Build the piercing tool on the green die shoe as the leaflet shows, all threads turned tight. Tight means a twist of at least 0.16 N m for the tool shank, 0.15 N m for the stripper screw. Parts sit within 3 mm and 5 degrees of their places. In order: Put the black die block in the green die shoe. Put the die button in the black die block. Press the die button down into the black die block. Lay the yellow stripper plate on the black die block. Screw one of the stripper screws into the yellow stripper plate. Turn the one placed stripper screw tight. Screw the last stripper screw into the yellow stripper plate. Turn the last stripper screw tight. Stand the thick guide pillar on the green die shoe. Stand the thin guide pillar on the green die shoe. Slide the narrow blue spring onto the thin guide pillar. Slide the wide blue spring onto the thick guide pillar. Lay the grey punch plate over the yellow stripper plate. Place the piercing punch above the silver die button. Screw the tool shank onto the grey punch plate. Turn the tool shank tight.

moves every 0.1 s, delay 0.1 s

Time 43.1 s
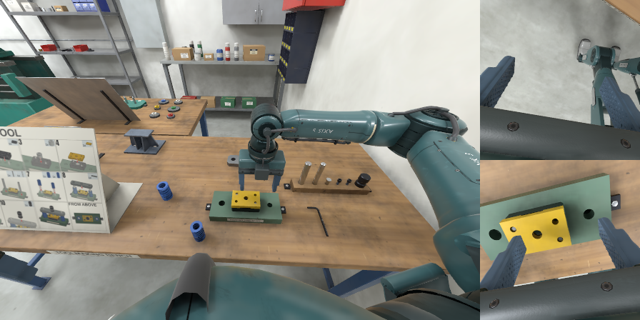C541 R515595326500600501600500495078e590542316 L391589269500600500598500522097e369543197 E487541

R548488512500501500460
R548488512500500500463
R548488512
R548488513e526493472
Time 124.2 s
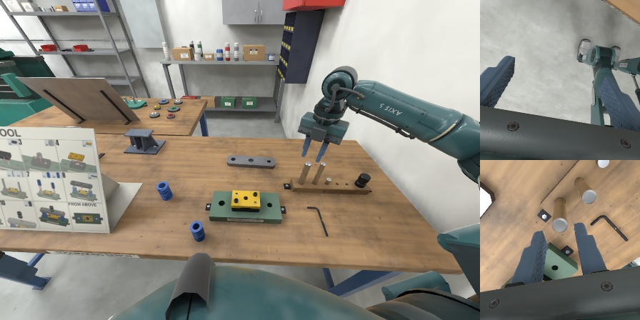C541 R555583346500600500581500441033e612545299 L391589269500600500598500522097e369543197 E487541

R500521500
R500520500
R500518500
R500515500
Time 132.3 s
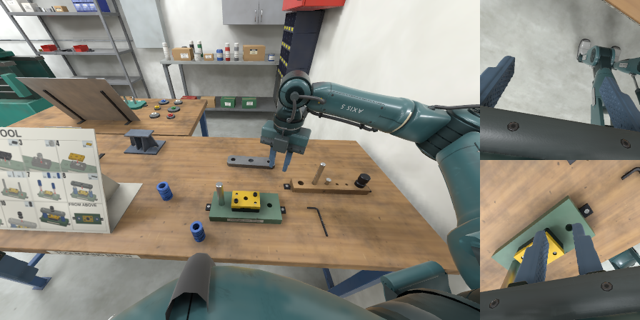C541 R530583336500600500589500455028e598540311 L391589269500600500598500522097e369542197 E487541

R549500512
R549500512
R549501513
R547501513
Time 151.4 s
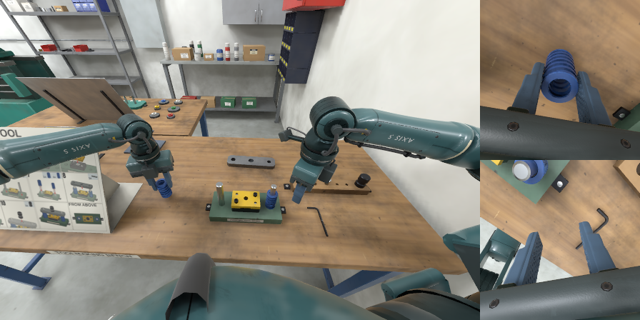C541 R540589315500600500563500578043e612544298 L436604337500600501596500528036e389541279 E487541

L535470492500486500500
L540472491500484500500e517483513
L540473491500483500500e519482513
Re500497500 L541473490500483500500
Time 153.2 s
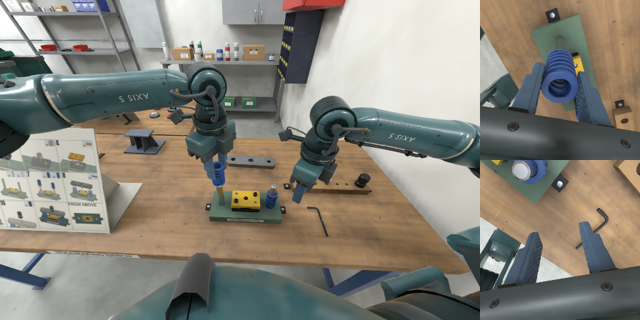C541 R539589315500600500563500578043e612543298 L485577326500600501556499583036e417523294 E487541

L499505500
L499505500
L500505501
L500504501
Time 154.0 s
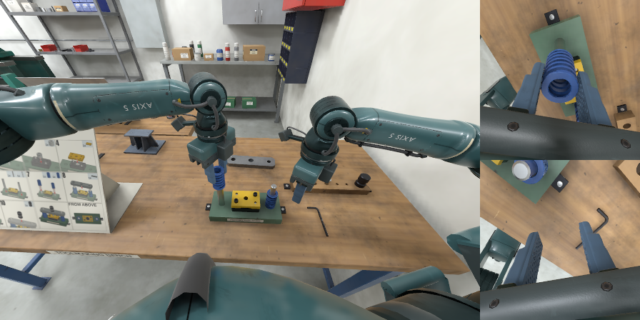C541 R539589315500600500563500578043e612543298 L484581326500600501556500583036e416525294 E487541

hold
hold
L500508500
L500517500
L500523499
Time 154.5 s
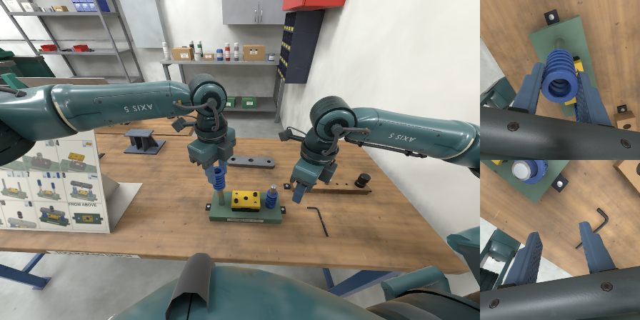C541 R539589315500600500563500578043e612543298 L484583326500600501556499583036e416526294 E487541

L500524500
L500525500
L500524500
L501523499
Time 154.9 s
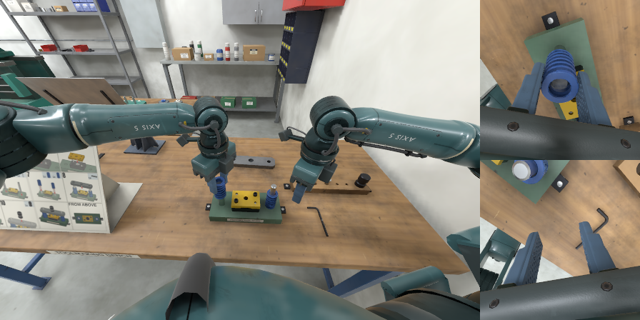C541 R539589315500600500563500578043e612543298 L484593326500600501556500583036e416532295 E487541

L501520499
L500515500
L500509500500499500512
L500504500
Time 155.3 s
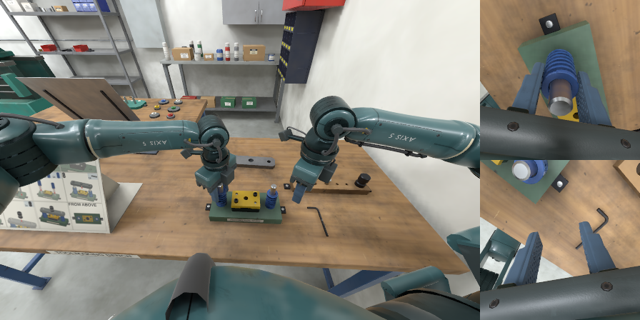C541 R539589315500600500563500578043e612543298 L484602326500600501556500583036e416536296 E487541

hold
hold
hold
hold
L500490500
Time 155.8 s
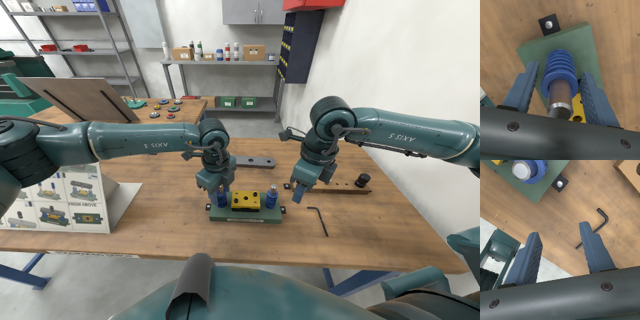C541 R539589315500600500563500578043e612543298 L485603326500600501556500583048e417537296 E487541

R499499502500502500535 L500478500
R496494510500511500500 L500467500e500480498
R491489520500523500500 L498461500
R486489531500535500500 L493465498
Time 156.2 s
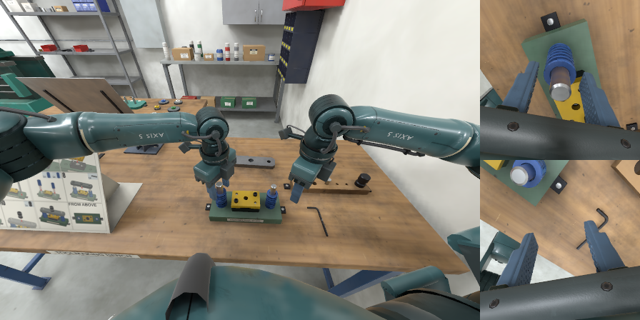C541 R539588317500600500568500573058e611543299 L485595326500600501556500583048e416532295 E487541

R483494538500543500500 L486475494
R482501541500546500500 L473490487
R482508541500547500500e477501518 L461501482
R482513541501548500500e476500517 L453507479
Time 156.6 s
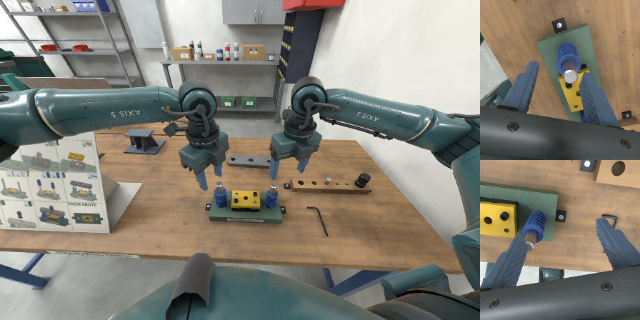C541 R532585332500600499598500522078e602542308 L478583323500600501556499583048e409526291 E487541

R482515542501548500500 L451508477
R482516542501548500500 L451508477
R482516541501548500500 L453508478e462504465
R482517541501547500500 L460507481e470503468
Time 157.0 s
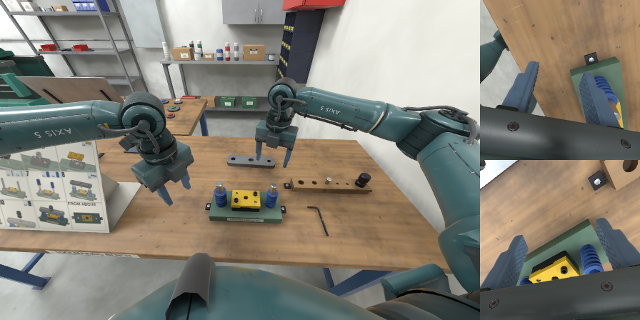C541 R524591350500600499588499452078e590543315 L457586313500600501556499583048e390528279 E487541

R482517542501547501500 L470504486e478503474
R482517542501547500500 L484503493
R482516540500546500500 L495501498
R485514534500539500500
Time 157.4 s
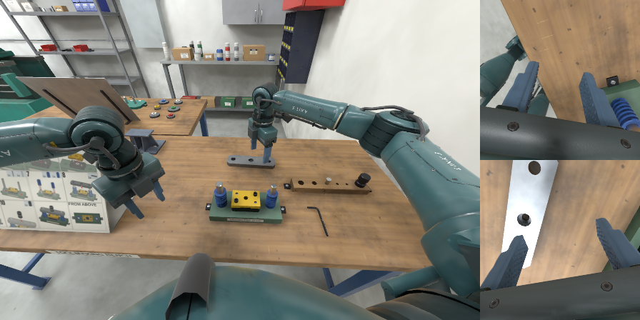C541 R516598369500600500535500406078e575546321 L444589307500600501556499583048e380530267 E487541

R489511526501529500500
R495506514501516500500
R499503505
R500501501
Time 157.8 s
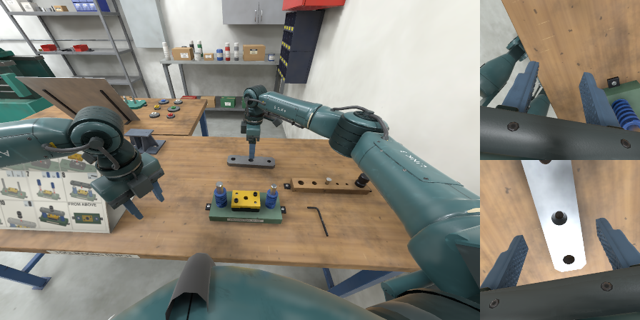C541 R512602379500600499491499400078e562547324 L444589307500600500556500583048e380530267 E487541

R500500500501500500500
hold
R500500500
R500502500
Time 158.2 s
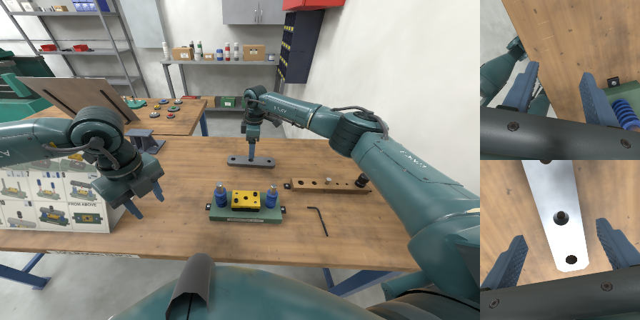C541 R512603380500600500490500401078e562547324 L444589307500600500556500583048e380530267 E487541

R500510500
R500519499
R500525499
R500528499
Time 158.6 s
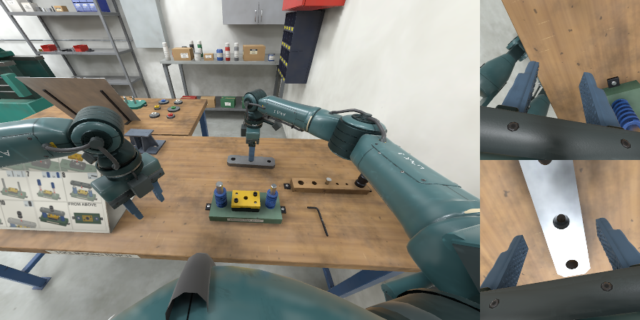C541 R512607380500600500490500401078e562549324 L444589307500600500556500583048e380530268 E487541

R500526499
R500521500500500500467
R500512500
R500505500
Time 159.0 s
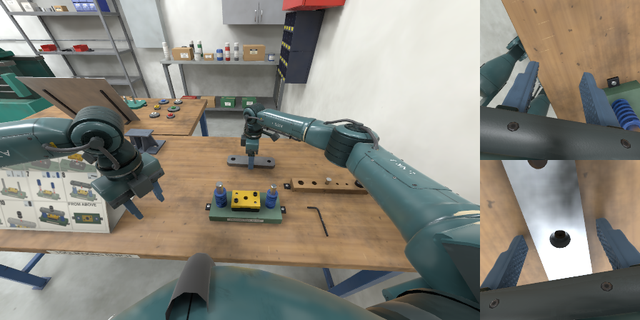C541 R512618379500600500490500400078e561554323 L444589307500600500556500583048e380530267 E487541

hold
hold
hold
hold
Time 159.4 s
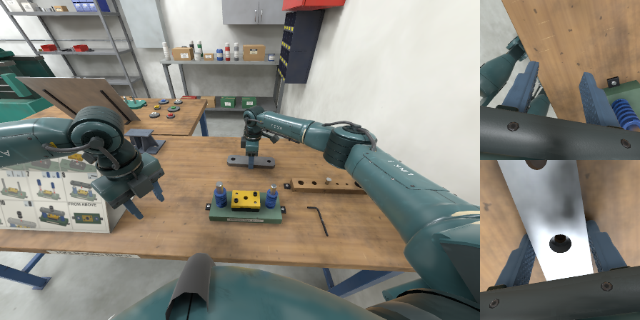C541 R512619379500600500490500401056e561555323 L444589307500600500556500583048e380530267 E487541

hold
R500495500
R500489499
R498475493
R494460485501499500500
R489451472
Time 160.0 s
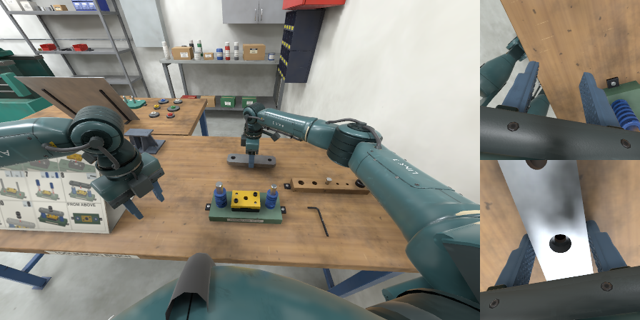C542 R511614377500600500490500401056e562554322 L444589307500600500556500583048e380530267 E487541

R487456462500498500500
R486461457
R486464456500498501500
R485463456500498501500
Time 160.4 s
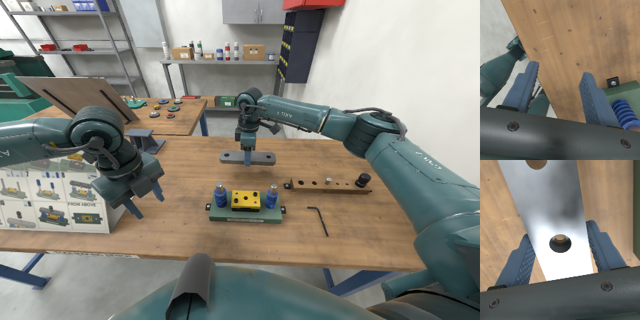C542 R506598361501600500492500400056e570547322 L444589307500600500556500583048e380530267 E487541

R486464457500498500500
R488468464500498500500
R491475472
R495485485
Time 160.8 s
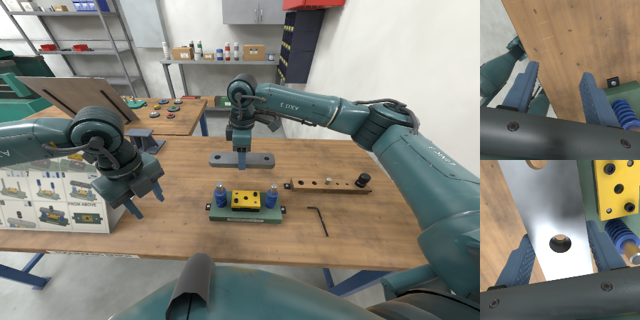C542 R501586344501600500495500400056e572542322 L444589307500600500556500583048e380530267 E487541

R498492495
hold
R499495500
R500495498
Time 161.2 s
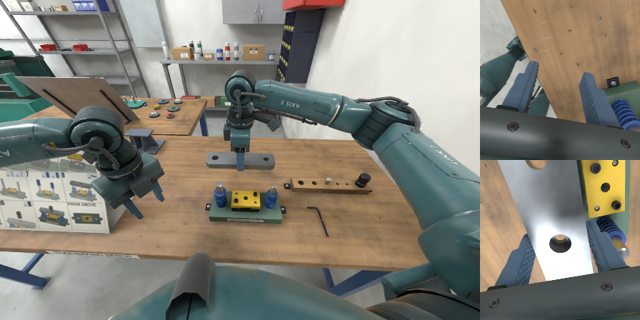C542 R500584342500600500495500400056e572541322 L444589307500600500556500583048e380530267 E487541

R502496488
R504498478
R506499471
R507499469
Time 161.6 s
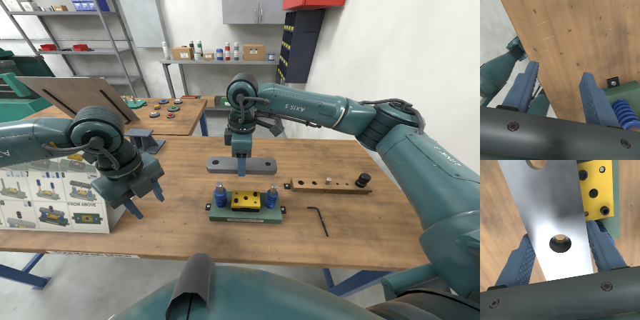C542 R501585335500600500495500400056e574542322 L444589307500600500556500583048e380530267 E487541

R507498470
R506498474
R503497485
R501496495
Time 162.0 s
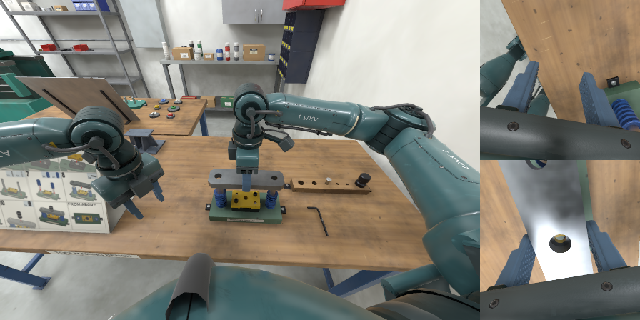C542 R504586324500600500495500400056e578543320 L444589307500600500556500583048e380530267 E487541

hold
hold
R500495499501500501500
hold
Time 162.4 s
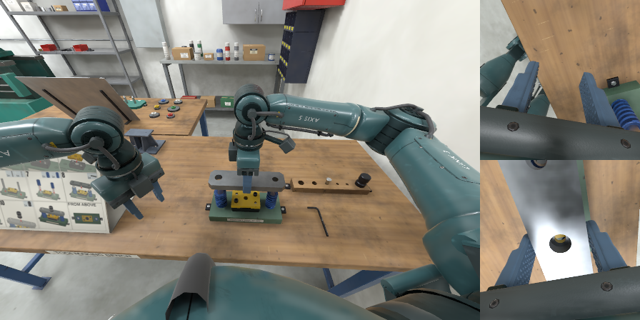C542 R504586323500600500495500400056e579543320 L444589307500600500556500583048e380530267 E487541

R499497499
R499499500
R500500500
R500500499
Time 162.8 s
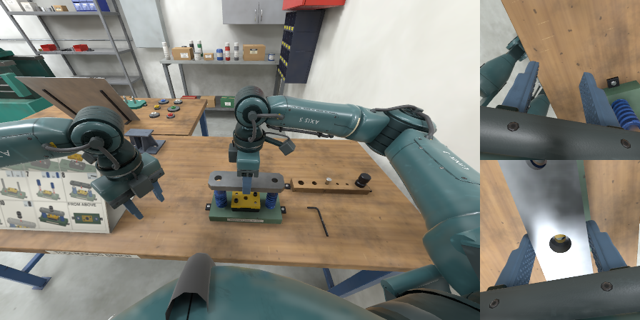C542 R504587323499600500495500400056e579544320 L444589307500600500556500583048e380530267 E487541

R500500499
R500499499
R500499500
R500500500
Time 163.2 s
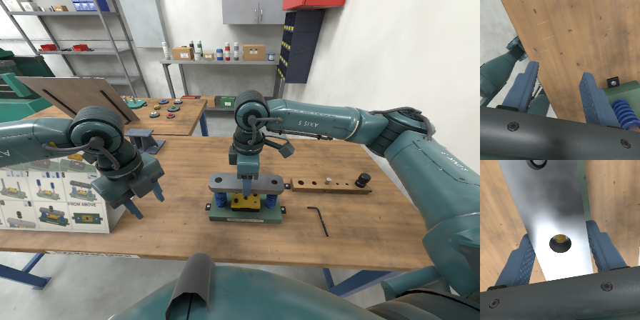C542 R504589323499600500495500400056e579545320 L444589307500600500556500583048e380530267 E487541

R500499500
R500497499
hold
hold
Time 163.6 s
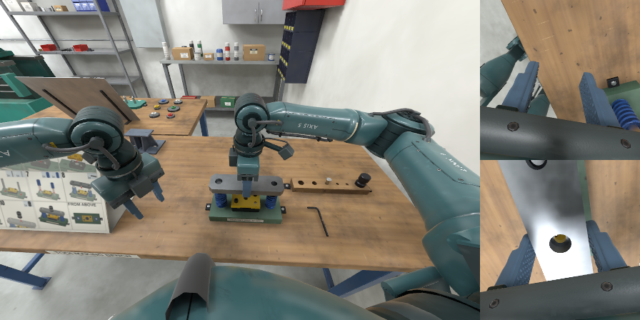C542 R504590323499600500495500400056e579546320 L444589307500600500556500583048e380530267 E487541

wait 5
R499504499
R499512499
R500512499
R500509500500500500511
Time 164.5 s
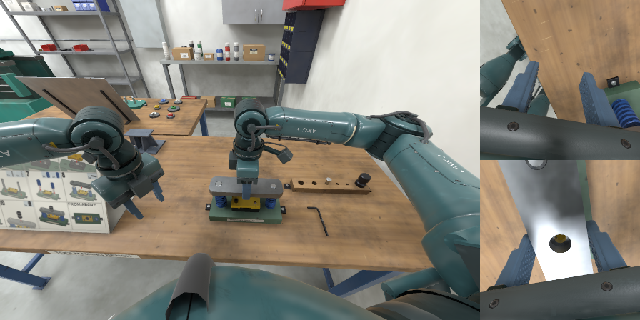C542 R504594323499600500495500400056e579547320 L444589307500600500556500583048e380530267 E487541

R500504499
hold
hold
hold
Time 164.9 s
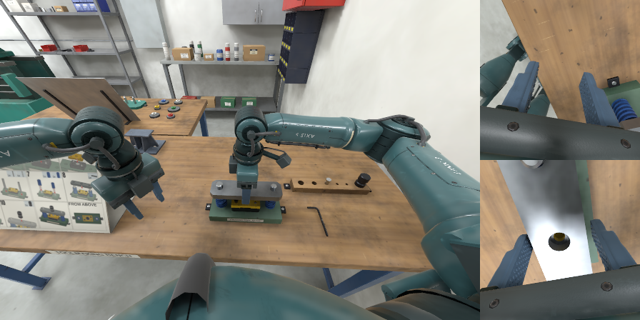C541 R504596323499600501495501400067e579549320 L444589307500600500556500583048e380530268 E487541

hold
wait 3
R500500501
hold
hold
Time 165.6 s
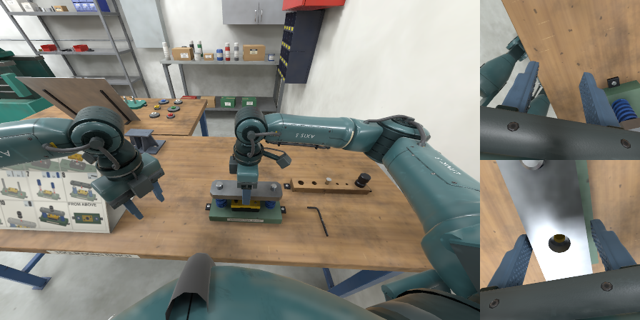C541 R504596323499600500495500400067e579549320 L444589307500600500556500583048e380530268 E487541

hold
R500491499
R501482500
R505476501500498500500
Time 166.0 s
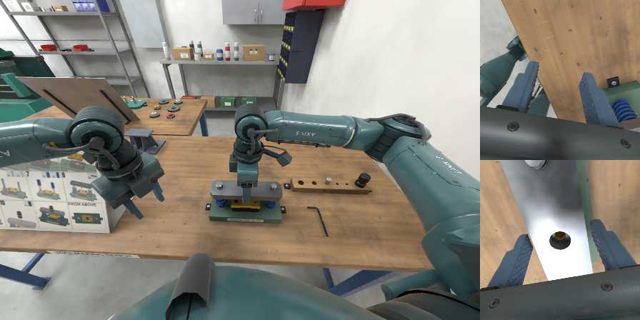C541 R504594323499600500495500400067e579548320 L444589307500600500556500583048e380530267 E487541

R512476504500495500462
R523482506500490500500
R532489509500485500500
R537494511500483500500
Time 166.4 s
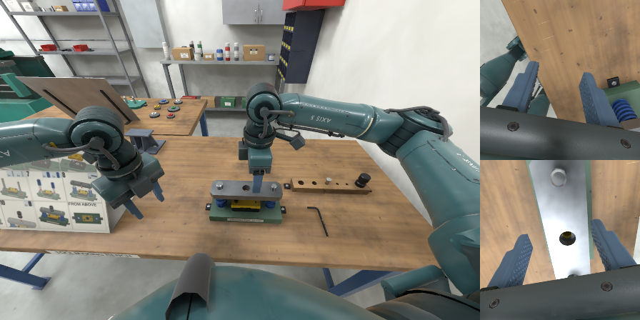C541 R511585325499600501506501400067e584544318 L444589307500600500556500583048e380530268 E487541

R538498511500483499500
R538501511500483499500
R538504511500483500500
R539507511500483500500
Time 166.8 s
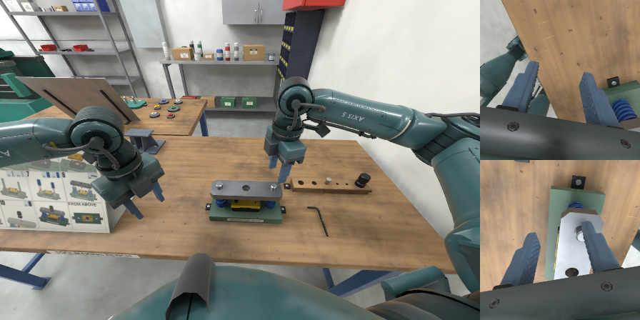C541 R528585330499600500532500405044e598544311 L444589307500600500556500583048e380530267 E487541

R539510511500482500500
R538510511500482500500
R538511511501483499500
R539511511501483499500
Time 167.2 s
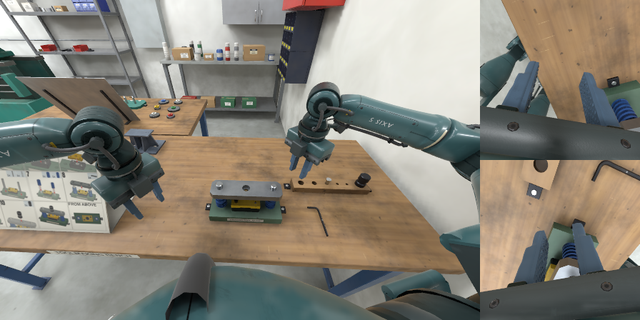C541 R545589335499600500555501417029e610545301 L444589307500600500556500583048e380530267 E487541

R538511511500483500500
R538511512500483500500
R539511512500482500500
R539511511500482500500
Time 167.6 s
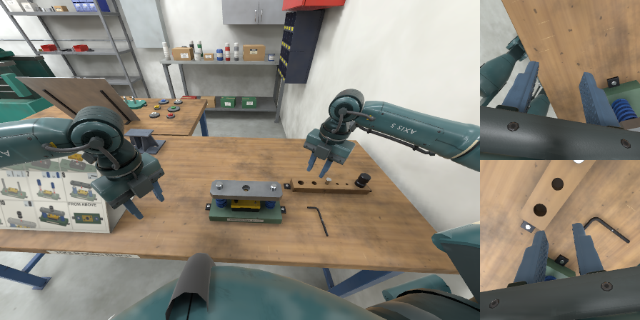C541 R561594340499600500575501433029e618545291 L444589307500600500556500583048e380530267 E487541

R537510510500483499500
R530508508500486499500
R522506506500490500500
R512504504500495500500
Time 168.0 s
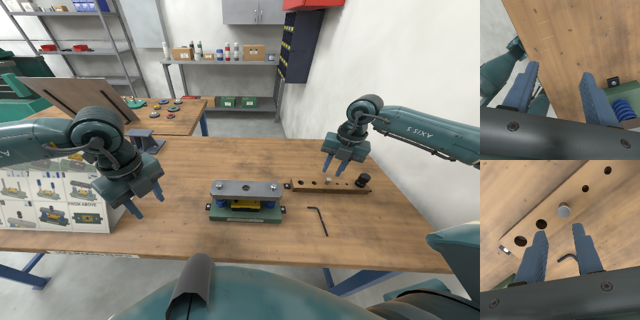C541 R576598344499600500588500452029e622545284 L444589307500600500556500583048e380530267 E487541

hold
hold
hold
hold
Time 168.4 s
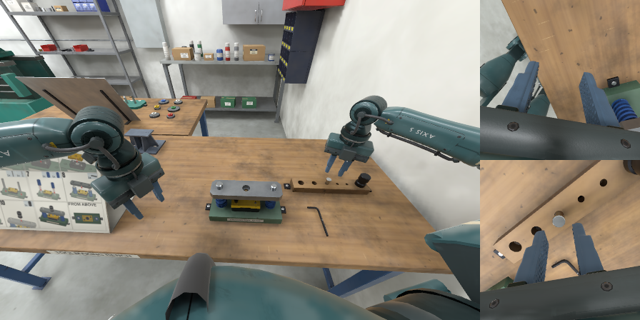C541 R578599345499600500589500454029e622545283 L444589307500600500556500583048e380530267 E487541

hold
R499505500
R499510500e500497501
R500515500e500499500
R500517501501500500500
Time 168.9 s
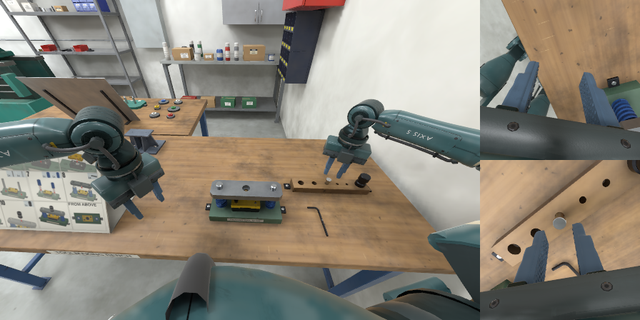C541 R578601345499600500589500454029e622545284 L444589307500600500556500583048e380530267 E487541

R500517500
R500512500
R500507500
R500504501
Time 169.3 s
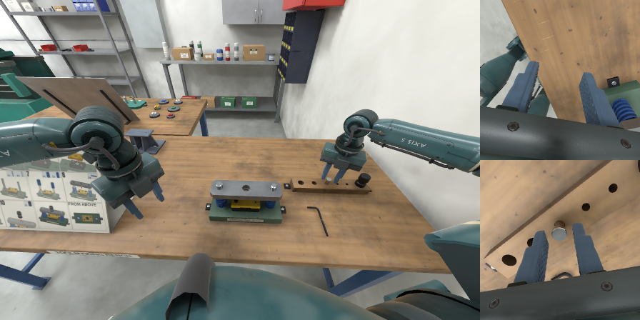C541 R578608345499600500589500455029e622546284 L444589307500600500556500583048e380530267 E487541

hold
hold
R500500500500500500479
hold
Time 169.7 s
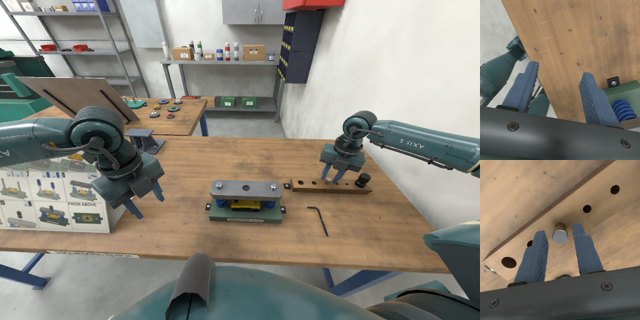C541 R578608345499600500589501455028e622546284 L444589307500600500556500583048e380530267 E487541

hold
hold
hold
hold
R500485499
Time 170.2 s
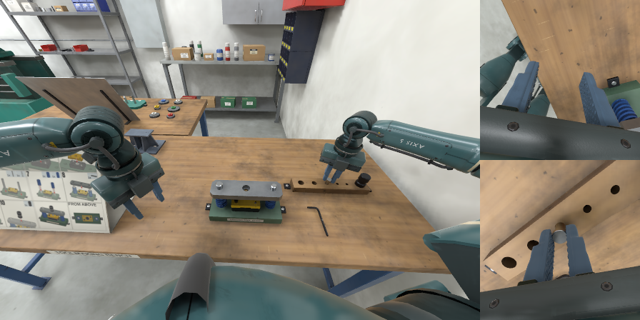C541 R578608345499600500589501455016e622546284 L444589307500600500556500583048e380530267 E487541

R498470499
R491464499
R482468497
R468475496
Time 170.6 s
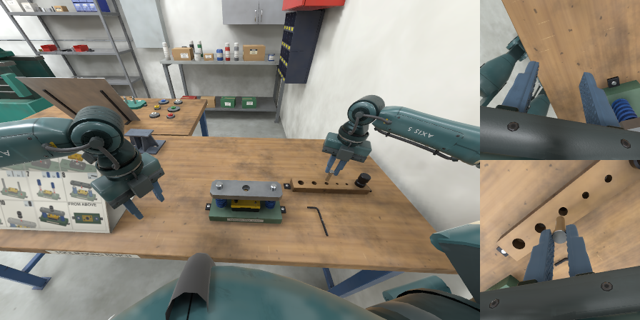C541 R575596344499600501589501455016e622544284 L444589307500600500556500583048e380530268 E487541

R455480494
R448483493
R447483493e477496530
R447483492
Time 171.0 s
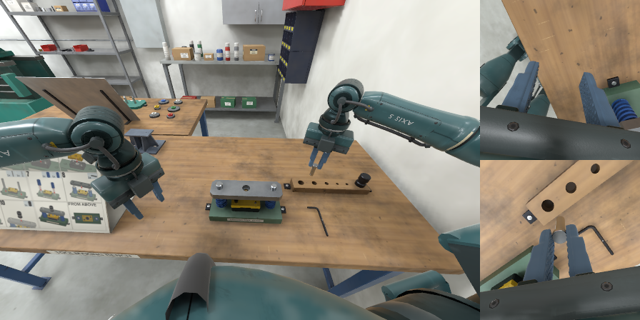C541 R556588342500600501589500454016e616544294 L444589307500600500556500583048e380530268 E487541

R448483492
R449483489
R450484484
R450489479
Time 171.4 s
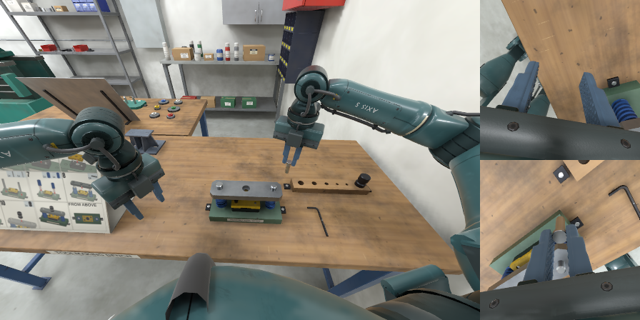C541 R533580337500600501589500454016e603542307 L444589307500600500556500583048e380530267 E487541

R450495476e465489522 Le500501500
R451498476e463485519
R455500477e465489516
R466503483
